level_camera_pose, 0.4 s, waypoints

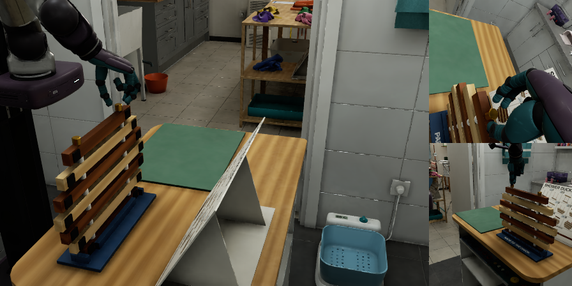R -235 376 1015, -1 100 -1, 85 1 52, 28, tips 15 25 124, 24 69 125, 6 68 125, -10 40 66, -22 39 60. Base. Camera 689, 0 44 90, 100 0 0
R441594504499600499585501552028t500500500i500500500m500500500r500500500l500500500 B500500500

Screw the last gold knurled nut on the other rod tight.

R441595503500600500532500595029t500499500i500501501m500501500
